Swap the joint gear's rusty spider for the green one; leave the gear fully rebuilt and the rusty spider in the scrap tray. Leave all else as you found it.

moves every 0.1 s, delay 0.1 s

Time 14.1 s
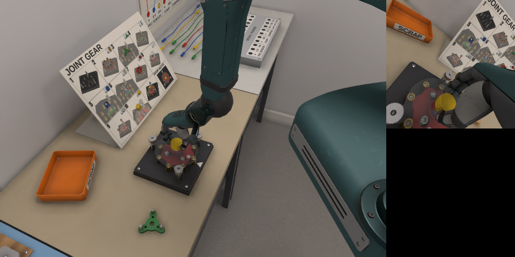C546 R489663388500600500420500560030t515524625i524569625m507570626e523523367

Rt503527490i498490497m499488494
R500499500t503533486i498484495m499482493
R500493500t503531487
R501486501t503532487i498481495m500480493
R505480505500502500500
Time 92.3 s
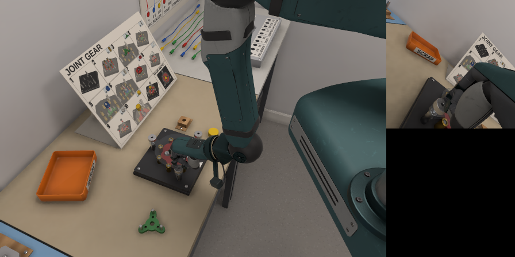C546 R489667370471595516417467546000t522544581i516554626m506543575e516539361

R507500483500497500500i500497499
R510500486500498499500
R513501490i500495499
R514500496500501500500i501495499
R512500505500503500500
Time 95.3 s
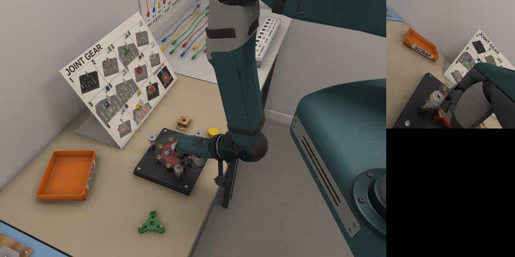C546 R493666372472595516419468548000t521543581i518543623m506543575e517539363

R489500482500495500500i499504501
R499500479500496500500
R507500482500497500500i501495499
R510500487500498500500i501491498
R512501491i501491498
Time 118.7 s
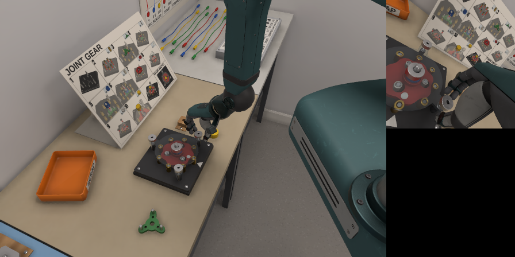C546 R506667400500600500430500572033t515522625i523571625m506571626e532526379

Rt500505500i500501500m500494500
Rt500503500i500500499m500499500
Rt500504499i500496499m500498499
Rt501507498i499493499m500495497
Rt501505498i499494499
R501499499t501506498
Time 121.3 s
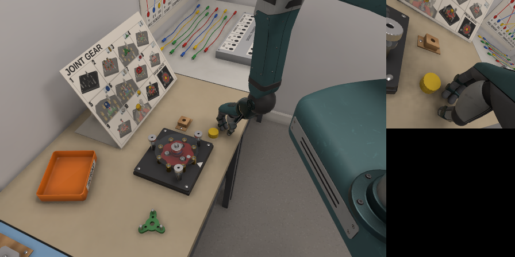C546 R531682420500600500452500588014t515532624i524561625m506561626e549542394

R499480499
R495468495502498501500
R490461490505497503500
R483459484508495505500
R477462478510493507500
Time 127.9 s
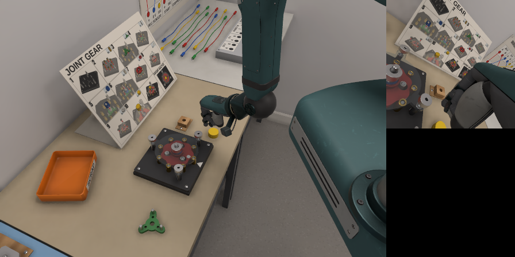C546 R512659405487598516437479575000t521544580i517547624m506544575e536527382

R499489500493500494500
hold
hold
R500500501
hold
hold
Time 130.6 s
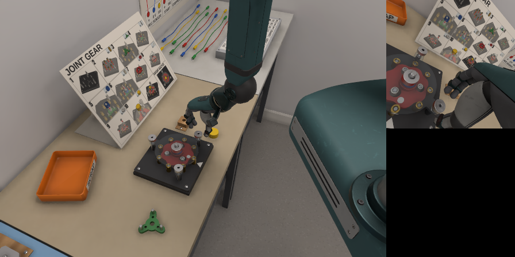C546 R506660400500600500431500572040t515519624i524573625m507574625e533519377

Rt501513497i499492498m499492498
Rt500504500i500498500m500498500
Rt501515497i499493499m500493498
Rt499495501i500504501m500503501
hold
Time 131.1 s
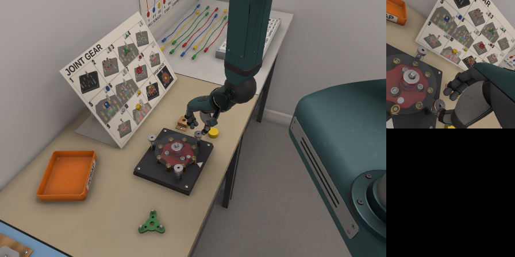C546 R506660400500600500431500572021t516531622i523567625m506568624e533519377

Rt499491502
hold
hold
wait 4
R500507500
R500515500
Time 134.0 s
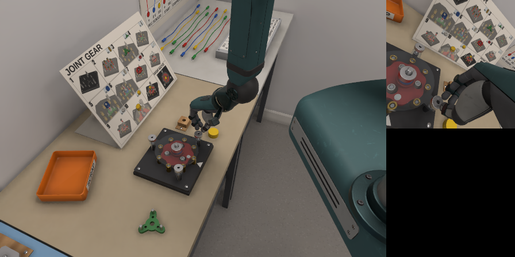C546 R509660402500600500433500574003t516539622i523557624m506558623e534520379

R535509531500512500500t499493502i501504501m500504502
R536518530500511500500i501505501
R533526527500510500500t500494502
R528532523500509500500m500501501
R521533517500506500500t500499501
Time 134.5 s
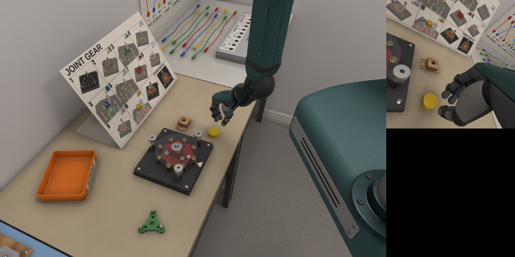C546 R526668416500600499448501586013t515533624i524561625m506561625e545525389

R513529510500503500500
R507523505
R503517502
R502511501500500500500
R501508500
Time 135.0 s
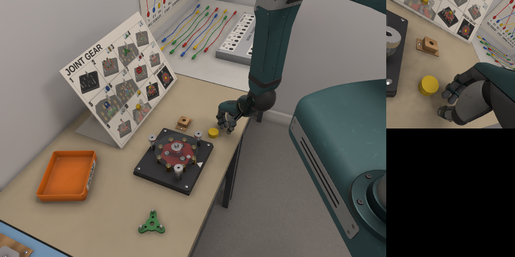C546 R530681420500600499452501588014t515532625i524561625m506561625e549539394

R501504500
hold
R500500500
hold
Rt500497500i500504501m500503500
R500493500t500489500i500511501m500511500
R500484499i500510500
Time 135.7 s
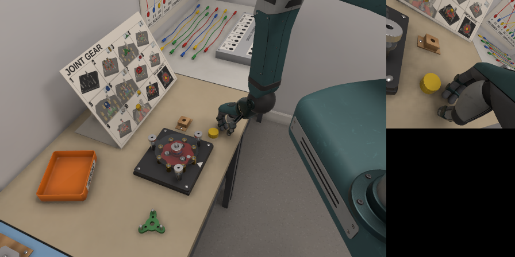C546 R531682420500600499452501588015t515532625i524562625m506562625e549541394

R495472496500498500500
R490463492500497500500
R482460485500494500500
R474463478500492500500
R467470473500490500500
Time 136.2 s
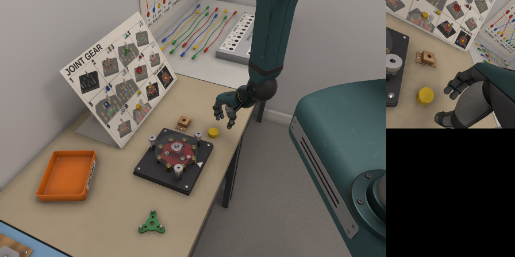C546 R527667417500600500448500586035t515522625i524572625m506572625e547527390

R463479470500488500500
R463490469500488500500
R466500471500489500500
R476511480500493500500
R488519490
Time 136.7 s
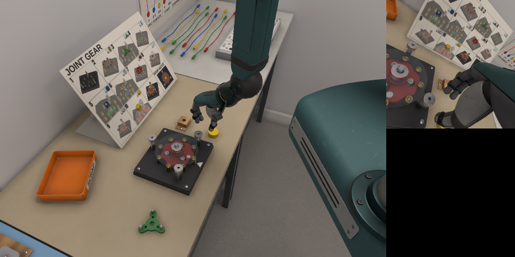C546 R509659402500600500432500574035t515521625i524572625m506572625e536518379

R496519497
R499515499500500501500
R499508499
R500503499500500500500
hold
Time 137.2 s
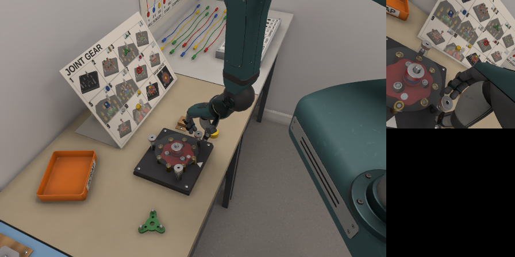C546 R506666400500600500430500572035t515521625i524572625m506572625e532526379

hold
Rt500505500i500497500m500496500
Rt500506500i500489500m500489500
Rt500506500i500490500m500495500
Rt500505500i500495500m500497500
Rt500505500i500501500m500500499
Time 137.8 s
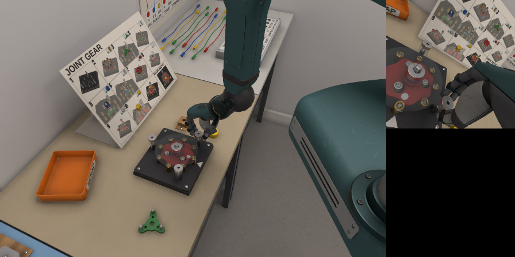C546 R506666400500600500430500572023t515527625i524565626m507566626e532526379

Rt500501499i500498499m500498499
Rt500504499i499495499m500495499
Rt501506498i499493498m500494498
Rt501507498m500494498
Rt501508498i499494499m499494498
R501498499t500509497i499494498
hold
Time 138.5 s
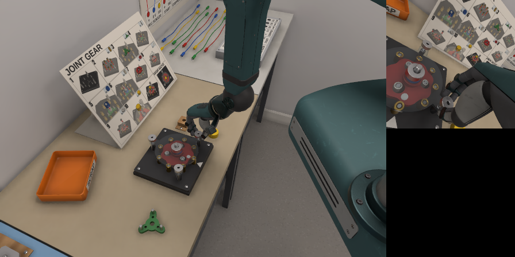C546 R506667400500600500430500572019t516530624i524563625m507565626e532526379

R501498500m500493497
R501497500
hold
hold
hold
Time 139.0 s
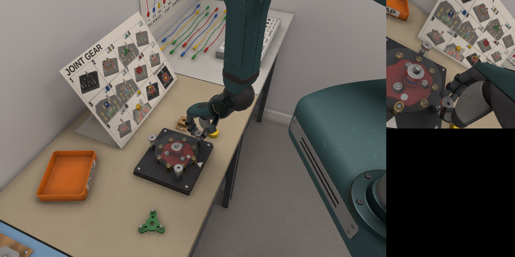C546 R506666400500600500430500572018t515530624i524563625m506565625e532525378

R501499500
R501498500
R501497500
R500497500
R500497500
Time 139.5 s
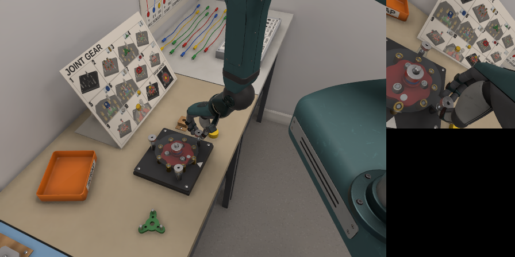C546 R506665400500600500430500572018t515530624i524562625m506565625e532525378

R501497500
R500496500
R500496500
hold
hold
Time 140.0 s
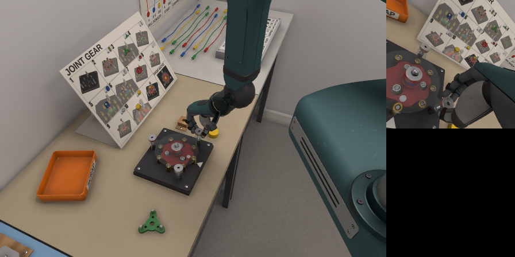C546 R506663400500600500430500572018t515530624i524562625m506565625e532523378

hold
R502492502500501500500
R507485506500502500500
R519484516500506500500
R530490525500510500500
R537502531499512500500
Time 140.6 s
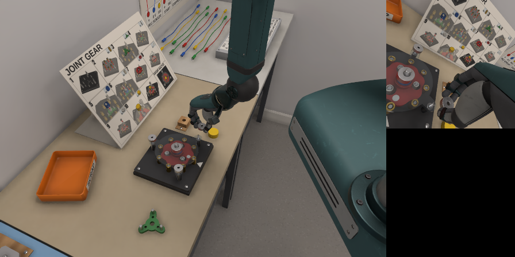C546 R509659403500600500433500575018t515530624i524562625m506565625e536518379

R538514533499513500500
R534527530500511500500
R529536525500509500500
R520539516500506500500
R512535510500504500500
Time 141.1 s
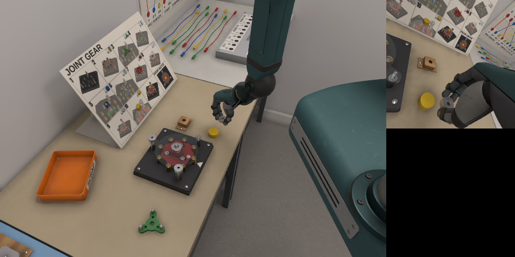C546 R527668417500600499450501587018t515530624i524562625m506565625e547527391

R507527505
R504519502
R501513500
R500508500
R500504500t500506499i500500501m500496499
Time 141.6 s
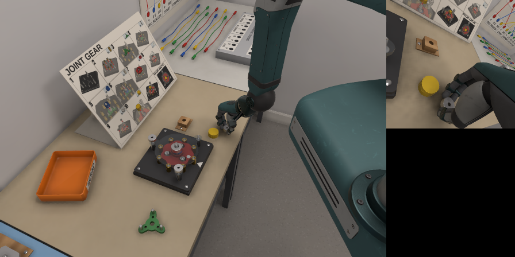C546 R530681420500600499453501588017t515530624i524560624m506565625e549540394

hold
hold
hold
Rt500504499m500496499
Rt500501500m500499500
Rt500499500i500501500m500501500
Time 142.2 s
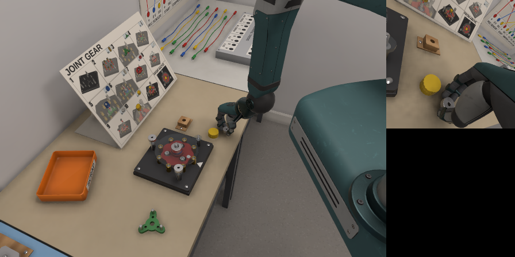C546 R530682420500600499453501588018t515530624i524561625m506565625e549541394

Rt500497500i500504500m500503500
Rt500495500i500506500m500505500
Rt500493500i500509500m500507500
Rt500496500m500503500
Rt500498500
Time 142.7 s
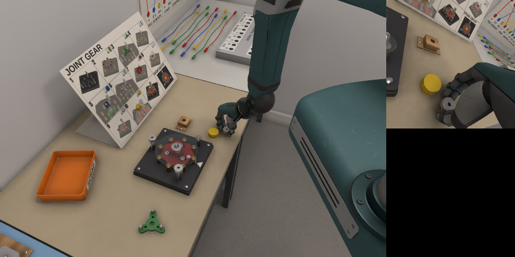C546 R530683420500600499453501588029t515525624i524567625m506571626e549542394

hold
R500501500
R500502500
R500503500
R501504500
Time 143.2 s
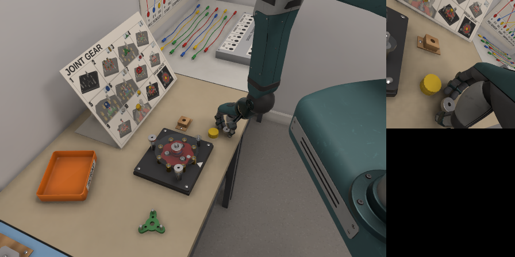C546 R530683420500600499453501588033t515523624i524571625m506571625e549542394

R501504500500500500500
hold
hold
R501495499m500501500
R500486499m500502500
R496475499500499500500m500501500
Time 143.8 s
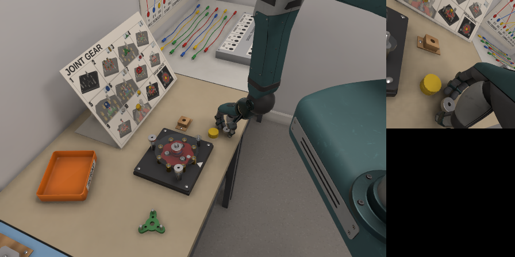C546 R530682420499600499453500588033t515522624i524571625m506571625e549541394

R491469496500497500500
R479468491500494500500m500499500
R466471486500491500500
R457476483500489500500
R454481481500489500500
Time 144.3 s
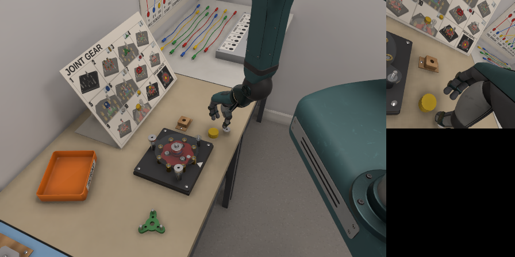C546 R522668417500600500446500584034t515522624i524571625m506571625e544527389

R453485481500489500500
R452487480500489500500
R452489479500489500500
R451491479500489500500
R451494479500490500500
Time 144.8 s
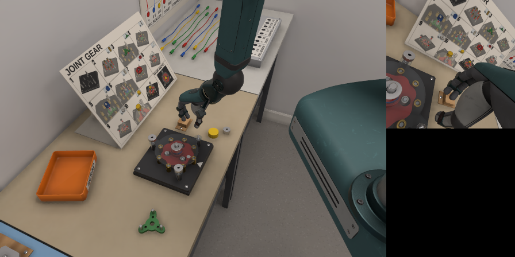C546 R498660408500600500430500571033t515522624i524571625m506571625e533521377

R451497479500490500500
R454501480500491500500
R459506482500492501500
R474512488
R489518494500498501500
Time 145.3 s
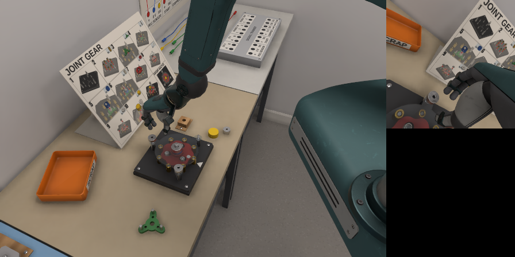C546 R473659398501600500419500558033t515522624i524571625m506571625e523523367

R497517498
R500513499
R500507499
R500502500500500500500
hold
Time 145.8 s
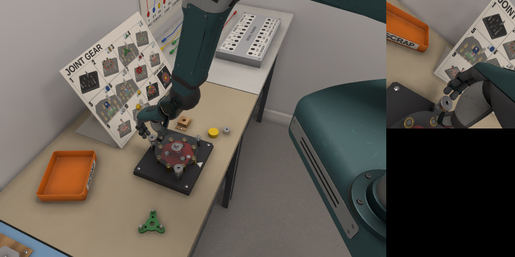C546 R470666397500600500418500557033t515522624i524571625m506571625e521531367

R501500500
hold
hold
Rt500510500i500490500m500490500
Rt500503500i500498500m500499500
Rt500503500i500496500m500497500
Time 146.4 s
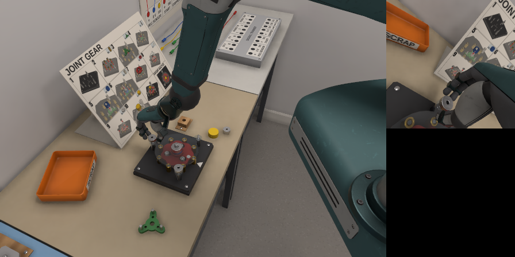C546 R471666397500600500418500557024t515527624i524567626m506566625e521531367

Rt500503500i500495500
Ri500495500m500499500
Rt500504500i500496500m500501500
Rt500502499i499498499m500498499
R500500500t501506498i499496498m500496499
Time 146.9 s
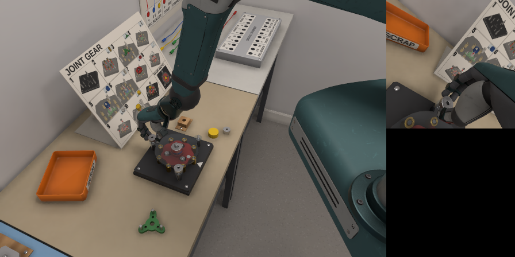C546 R471666397500600500418500557021t515529625i524564626m506567625e521531367

Rt501510497i499493498m500494498
Rt501510497
Rt501507498i499496499m500497499
R500498500i499496499
hold
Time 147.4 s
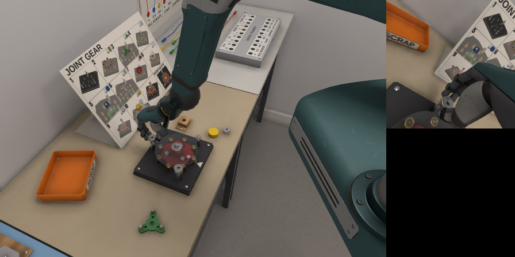C546 R470666397500600500418500557018t515530624i524563625m506565625e521531367

R500497500
R501497500
R501496500
R500495500
R500493500
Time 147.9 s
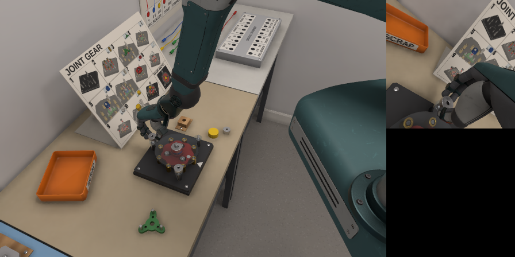C546 R471665397500600500418500557019t515530624i524563626m506565625e521530367

R500494500
hold
hold
hold
R497493497500499500500
R493487491500498500500
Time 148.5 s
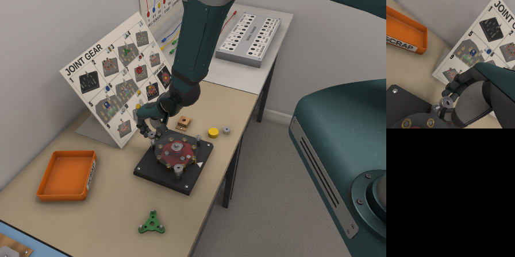C546 R470663397500600500418500557019t515530624i524563626m506565625e521528366

R484489479500495500500
R476497468500492500500
R470506462500490500500
R468515460500490500500
R470524463500491500500
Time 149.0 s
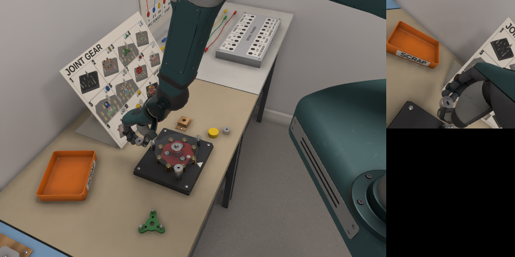C546 R461661385500600500412500548019t515530624i524563626m506565625e517526359

R474531467500493500500t501508498i499494498
R482533475500495500500t501509498m500496499
R489532484500497501500t501510498
R494525492500498501500
R498519496
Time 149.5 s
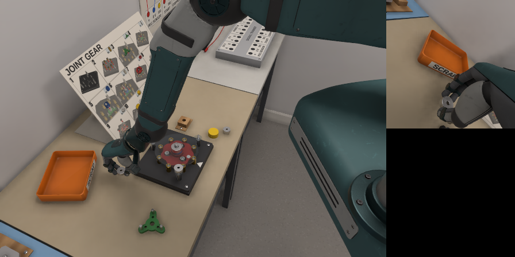C546 R449676371501600500407501537018t515530624i524562625m506565625e511543351

R500513498t501508498
R500509499t501506498i499496499m500497499
hold
hold
R501500500
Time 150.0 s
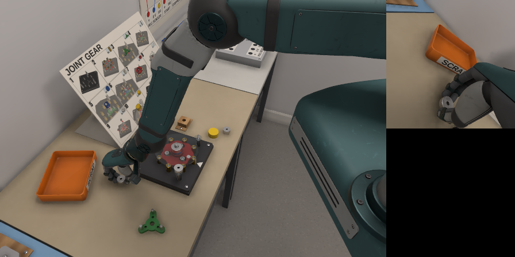C546 R448682370500600500407500536019t515530624i524563625m507565625e511549350

hold
Rt501505499i499497499m500498499
Rt500502500i500499500m500499500
R500499500t500499500i500501500m500501500
R500498500t500497500i500503500m500503500
